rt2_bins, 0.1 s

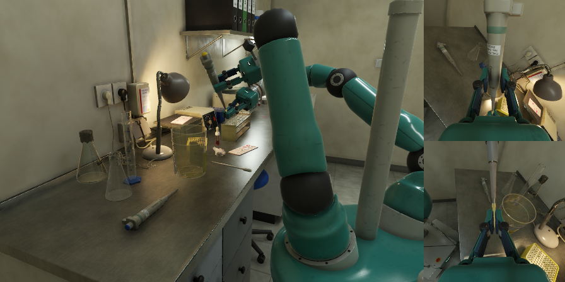R 527 174 1128, -33 85 -41, 85 45 26, 2. L 455 241 1242, 29 88 -37, 84 -5 54, 22. Camera -384 580 1343, 89 -34 -30, -36 -93 -1

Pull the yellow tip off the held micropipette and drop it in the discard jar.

0 131 126 124 128 128 128 254 128 128 128 128 128 128 255
